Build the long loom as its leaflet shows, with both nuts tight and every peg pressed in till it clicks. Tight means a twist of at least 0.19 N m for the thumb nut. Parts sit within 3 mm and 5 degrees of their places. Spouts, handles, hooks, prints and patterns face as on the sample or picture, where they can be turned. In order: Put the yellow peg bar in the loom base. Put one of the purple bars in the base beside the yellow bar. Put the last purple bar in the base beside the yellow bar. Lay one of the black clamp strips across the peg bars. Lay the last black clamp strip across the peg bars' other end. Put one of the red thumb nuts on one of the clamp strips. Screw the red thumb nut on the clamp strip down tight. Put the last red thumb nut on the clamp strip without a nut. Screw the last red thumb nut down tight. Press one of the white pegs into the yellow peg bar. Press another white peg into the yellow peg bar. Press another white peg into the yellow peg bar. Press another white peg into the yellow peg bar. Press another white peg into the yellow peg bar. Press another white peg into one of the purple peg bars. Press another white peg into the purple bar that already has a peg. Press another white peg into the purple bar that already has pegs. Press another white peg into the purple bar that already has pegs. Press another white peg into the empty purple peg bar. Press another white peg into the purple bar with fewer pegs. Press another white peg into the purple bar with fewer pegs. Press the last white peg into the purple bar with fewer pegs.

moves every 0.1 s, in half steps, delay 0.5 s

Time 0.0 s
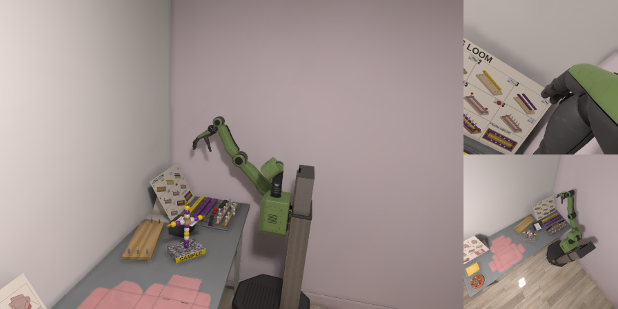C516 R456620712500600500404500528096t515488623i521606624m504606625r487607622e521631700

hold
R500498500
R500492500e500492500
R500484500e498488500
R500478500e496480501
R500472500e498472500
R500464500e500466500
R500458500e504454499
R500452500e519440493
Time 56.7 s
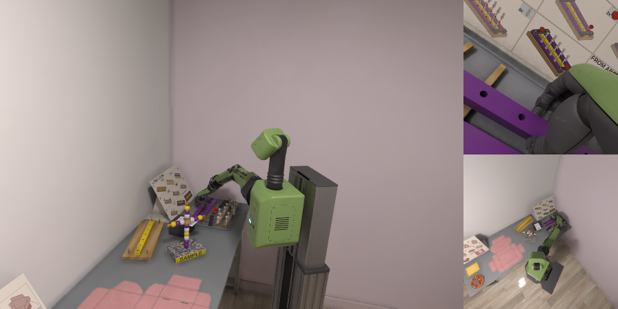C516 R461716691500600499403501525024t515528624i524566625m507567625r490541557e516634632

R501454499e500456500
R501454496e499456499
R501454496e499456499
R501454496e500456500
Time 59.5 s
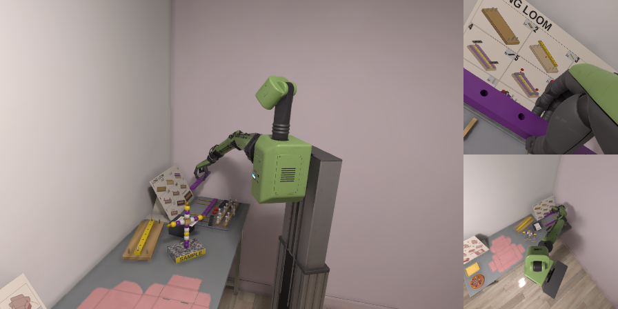C516 R457664691499600500403499523024t516528624i524566625m507566625r490543556e515584632

R426436471502492504500
R425440462502492504500
R425450451502492504500
R425460443500492503500
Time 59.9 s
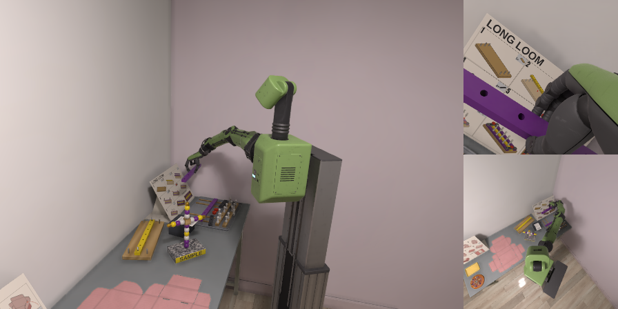C516 R441650688495600502402495517024t516528624i524566625m507566625r490543556e507578631

R429478433499492501500
R431492427500492500500
R437500421500494500500
R444508417499494501500
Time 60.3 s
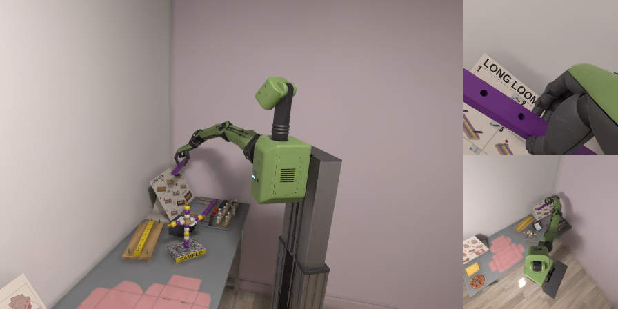C516 R425637681492600502401492510024t516528624i524566625m507566625r490543556e498572628

R448508412499494501500
R449506411499496499500
R449502411499496499500
R454502409
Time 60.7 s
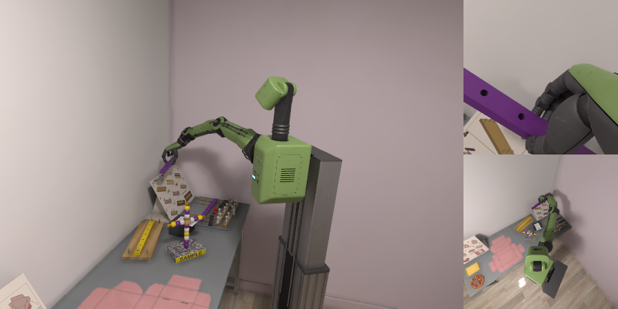C516 R409633666492600501400492504024t516528624i524566625m507566625r490543556e490565623

R458500408500496500500
R463500405
R468506403499498499500
R475510402
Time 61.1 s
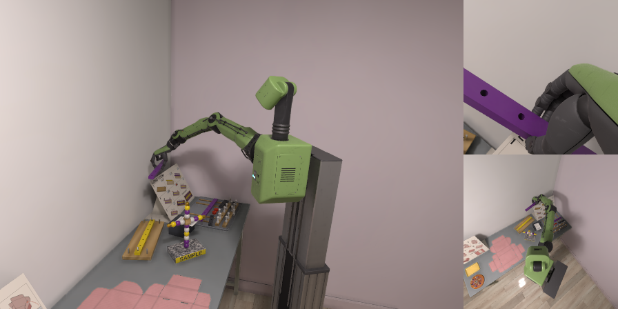C516 R397635647492600500400492500024t516528624i524566625m507566625r490543556e484560618

R482516403497500497500
R489522401
R492522407500498497500
R493516414
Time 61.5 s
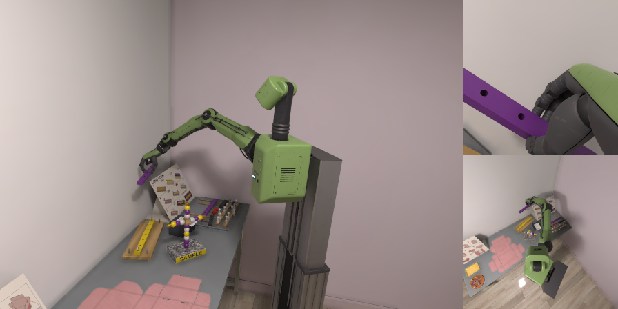C516 R388636626493600500400493498024t516528624i524566625m507566625r490543556e477554611

R491506434500498500500
R492500456501498501500
R494496480
hold
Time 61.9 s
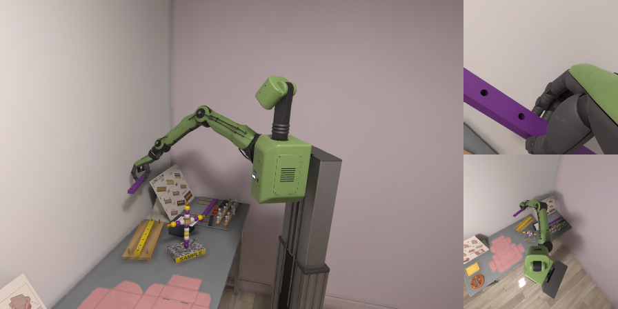C516 R384641605495600499400495498024t516528624i524566625m507566625r490543556e469550602

R501498501
hold
hold
R501498499
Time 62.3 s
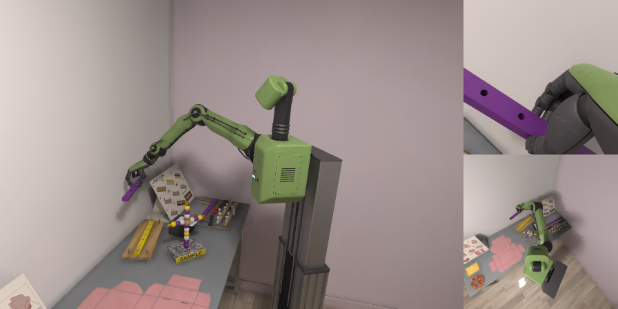C516 R382642592495600500400495496024t516528624i524566625m507566625r490543556e464547593

R501500499
R500508500e500508500
R500518500e500520500
R500526500e500528500
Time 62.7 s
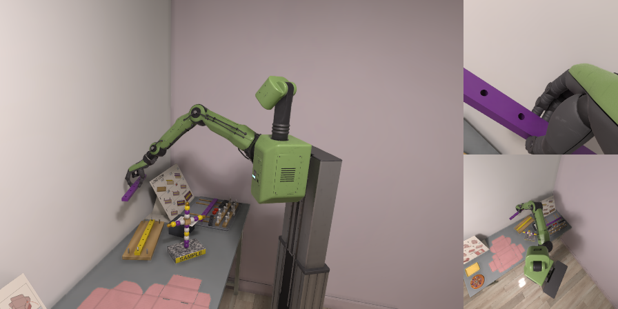C516 R382642592495600500400495496024t516528624i524566625m507566625r490543556e463547592

R500534500e499534499
R500544500e497542497
R500552500e496548496
R499550499e496548496
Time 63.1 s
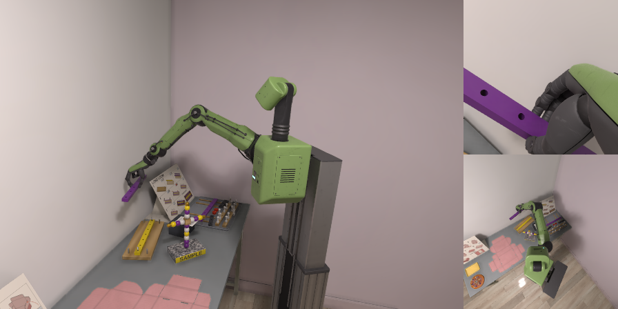C516 R382643592495600500400495496024t516528624i524566625m507566625r490543556e463548593

R499546499e497546497
R500546500e499544499
R500544500e499544499
R500546500e499546499
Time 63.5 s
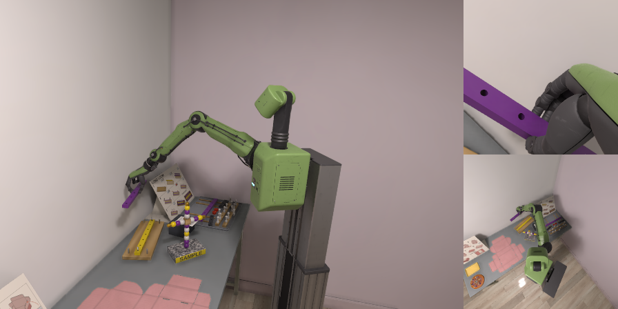C516 R382652592495600500400495497024t516528624i524566625m507566625r490543556e463556592

R500546500t500512497e499544499
R500544500e499544499
R499544499e499544499
R500544500e499544499
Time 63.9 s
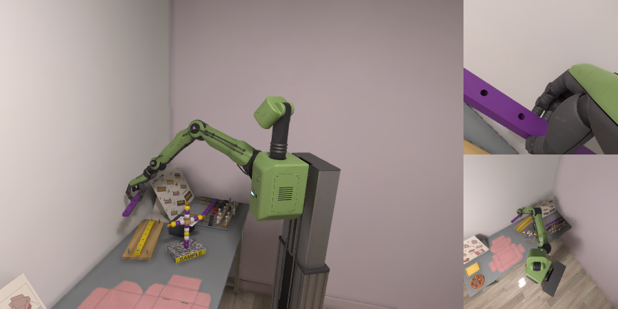C516 R382663592495600500400495497024t516528624i524566625m507566625r490543556e463566592

R500544500e499544499
R499542501e500544500
R500544500e499544499
R500544500e499544499
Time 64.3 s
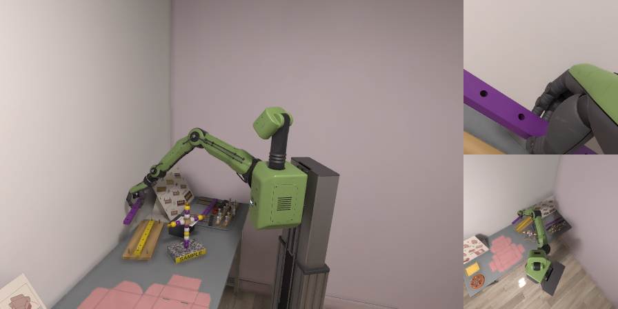C516 R382673592495600500400495497024t515528624i524566625m507566625r490543556e463576592

R500544500e499544499
R499544499e499544499
R499544499e499544499
R500546500e499544499
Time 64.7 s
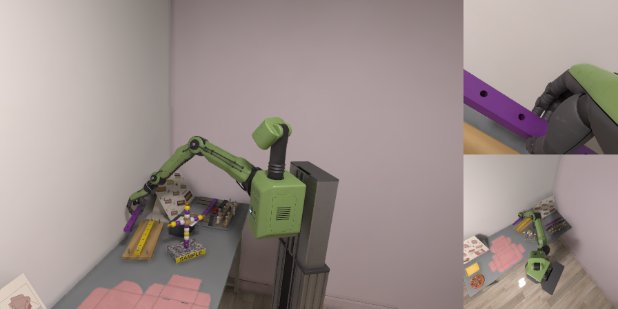C516 R382683592495600500400495497024t515528624i524566625m507566625r490543556e463586592

R500544500e500544500
R500540500e501542501
R500534500e503540503
R500526500e503532503
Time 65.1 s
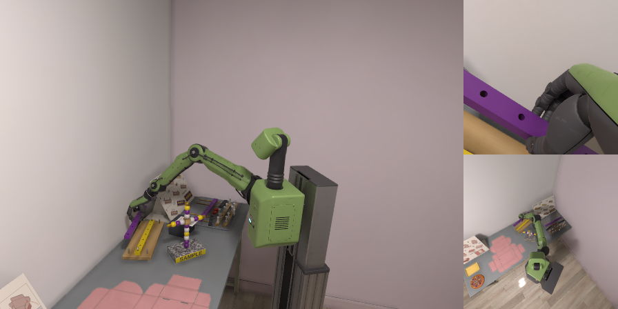C516 R382693592495600500400495497024t515528624i524566625m507566625r490543556e463596592

R500514500e501518501
R500504500
hold
hold
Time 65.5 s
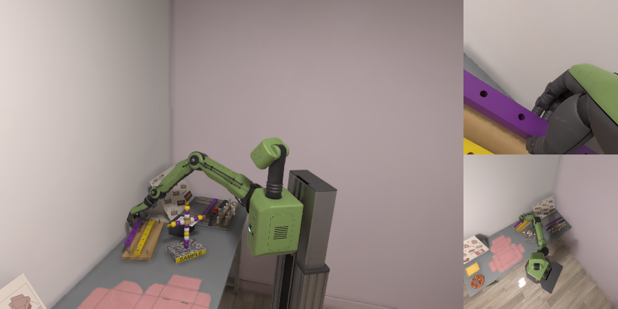C516 R382702592495600500400495497024t515528624i524566625m507566625r490543556e463606592

hold
R501508501500500497500
R501514501500502494500
R499514501500502494500
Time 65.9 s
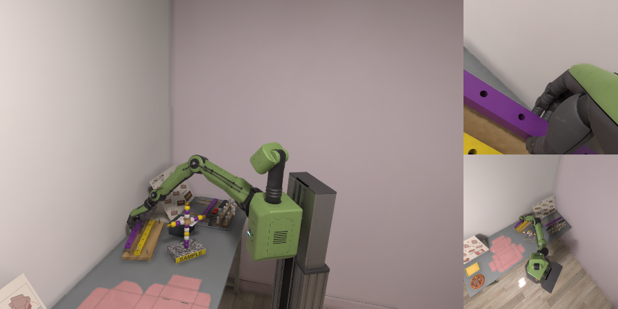C516 R382705592495600500400495496024t515528624i524566625m507566625r490543556e463610593

R497512500501500493500
R499508499
hold
hold
hold
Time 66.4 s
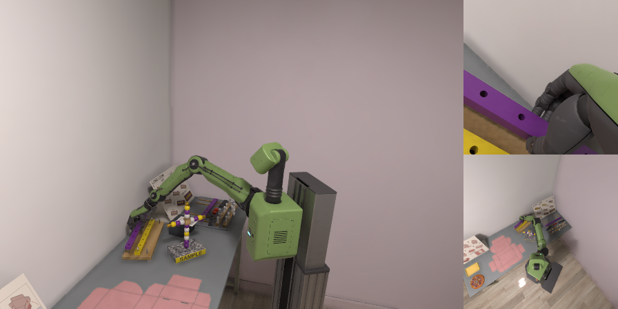C516 R382707593497600499400497497024t515528624i524566625m507566625r490543556e463611592

hold
R500500500
R500508500e501510501
R500522500t502512497m499494498e501522501
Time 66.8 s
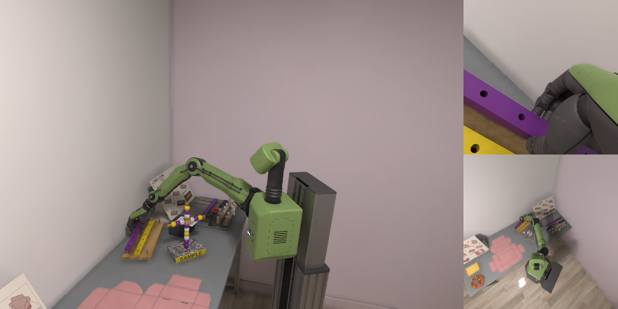C516 R382709593500600500400500497023t515528624i524566625m507566625r490543556e461613590

R500528500e500528500
R500520500e500520500
hold
hold
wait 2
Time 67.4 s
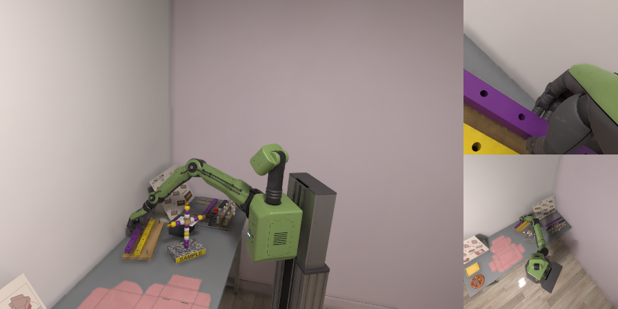C516 R382711593500600500400500497024t515528624i524566625m507566625r490543556e461615590

R499500499t501510498i500495499m500495498
R499498499t500504499i500498499m500498499
Rt500499500i500501500m500501500
Rt500498500i500502500m500502500
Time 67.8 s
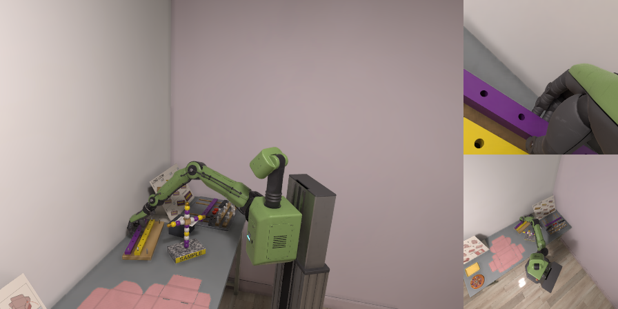C516 R382713593500600500400500497024t515528624i524566625m506566625r490543556e461618590

Rt500497500i500503500m500503500
Ri500503500m500503500
Rm500501500
R500500500t500499500m500501500r500498504
Rr500499505
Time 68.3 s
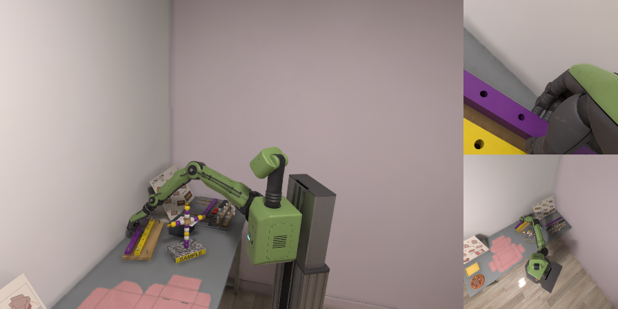C516 R382713593500600500400500497025t515526624i524567625m506567625r490543556e461618590

R500496500r500499505
R500486500r500499505e500486500
R500474500r500499505e499474499
R501464499r500499504e500464500
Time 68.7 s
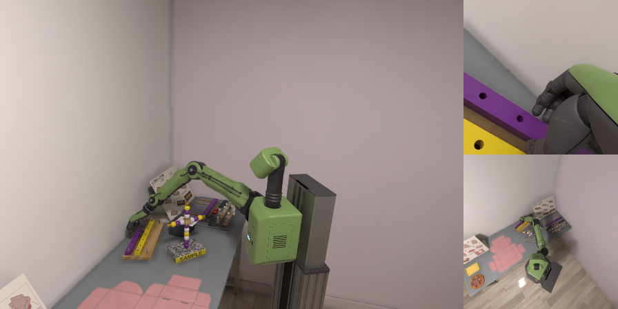C516 R382713593500600500400500497031t515524624i524570625m506570625r490543556e461618590

R501456499e501458501
R500448500r500499501e504452504
R500446500e504452504
R501450499e503454503
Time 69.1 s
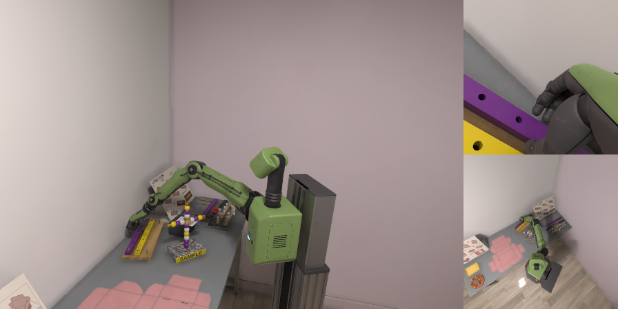C516 R382712593500600500400500497032t515523624i524570625m506570625r490542562e461617590

R501452499e501456501
R501456499e501456501
R503458500e500458500
R503454500e501456501
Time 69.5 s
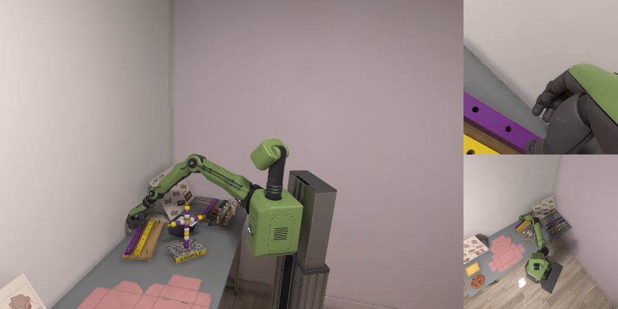C516 R382702593500600500400500497032t515523624i524570625m506570625r490541566e461607590

R500452500e501456501
R501454499e500456500
R501456499e500458500
R501454499e500456500
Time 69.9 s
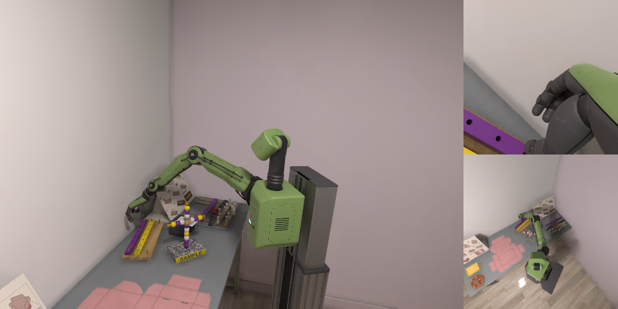C516 R381692593500600499400500496032t515523624i524570625m506570625r490540566e462597590

R500454500e500456500
R501454499e500456500
R501456499e500458500
R501454499e500456500
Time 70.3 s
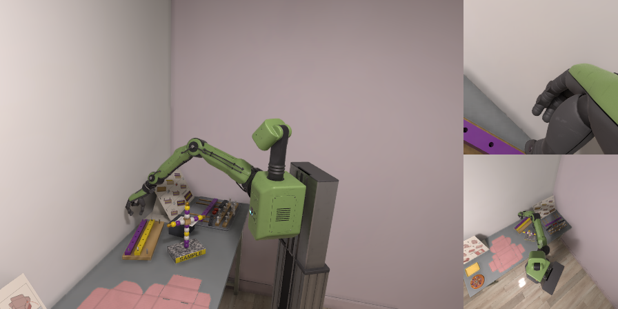C516 R382682593500600499400500496032t515523624i524570625m506570625r490540566e462587591

R500454500e500456500
R500458500e500458500
R501466499e496462496
R501476499e497472497
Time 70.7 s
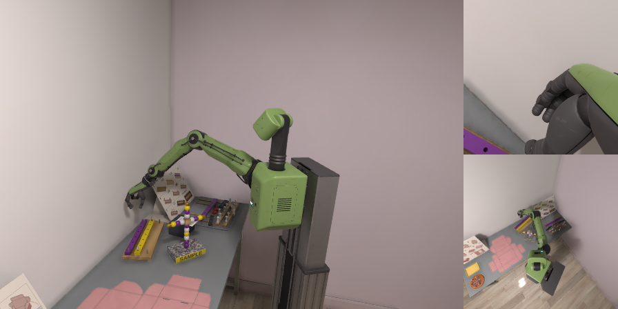C516 R382672593500600499400500496032t515523624i524570625m506570625r490540566e462577591

R500488500
hold
hold
hold
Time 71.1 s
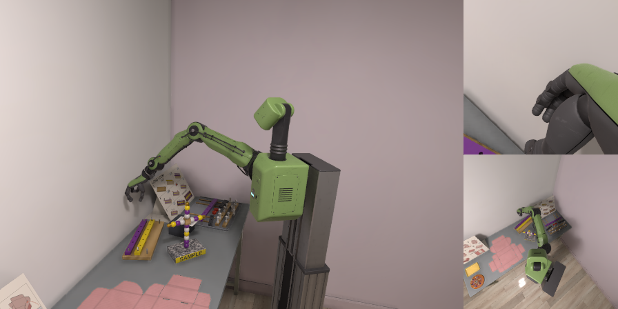C516 R382662593500600499400500497032t515523624i524570625m506570625r490540566e461567590

hold
R505494515499500499500t500499500i500501500m500501500
R508490535
R514482560496500499500
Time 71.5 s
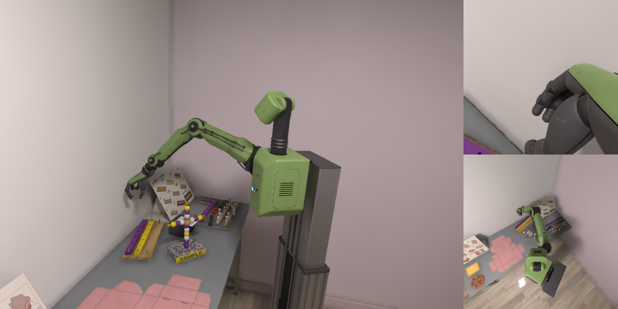C516 R382659593500600500400500497032t515523624i524570625m506570625r490540566e461564590

R521476583494502497500
R527476597491502497500
R531478598493502499500
R534478598494500500500
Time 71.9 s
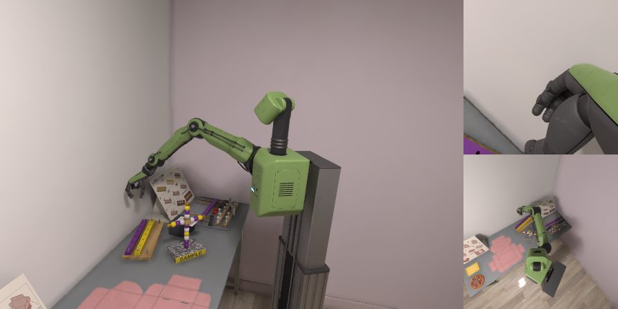C516 R382658595501600499400501497033t515523624i524571625m506571625r490540566e462564591

R538478597496500499500
R540474598494500500500
R539470595496502502500
R541464591497502503500
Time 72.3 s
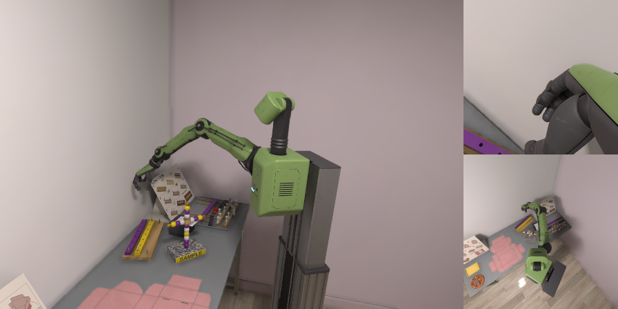C516 R387654613502600494400502498034t515523624i524571625m506571625r490540566e469565602

R542460589497500506500
R546460588499502507500
R552462585499502507500
R559470583499504507500
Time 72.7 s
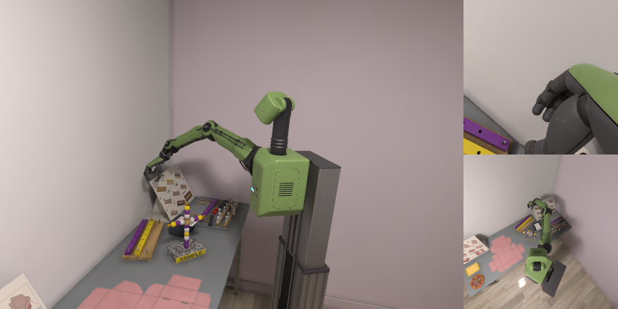C516 R396648635501599490400501498034t515523624i524571625m506571625r490540566e478570613

R566480579499504507500
R573500574499506504500
R577520567500506503500
R575540557500508500500
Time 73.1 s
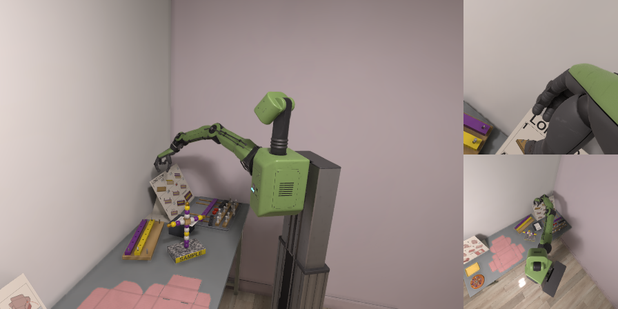C516 R406640654496599488400496499034t515523624i524571625m506571625r490540566e485574619

R571556548503508497500
R566570538503508494500
R564578528503508494500
R563582524504508493500
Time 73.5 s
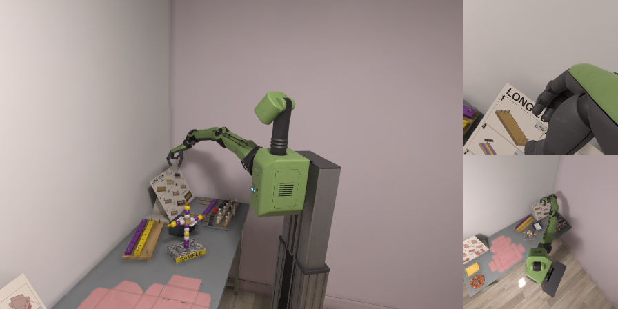C516 R421638672491599487400492503034t515523624i524571625m506571625r490540566e493580625

R563582518505508491500
R563582512504508490500
R564582511505510489500
R565580510507510490500
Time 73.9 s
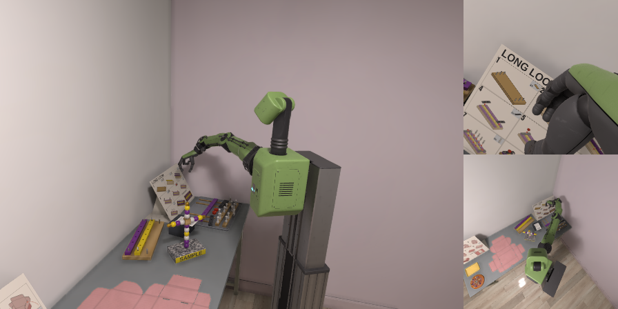C516 R436651682493599489401494509034t515523624i524571625m506571625r490540566e501587629

R570576508507508490500
R571570507505508491500
R568562507507508493500
R553546506504508496500
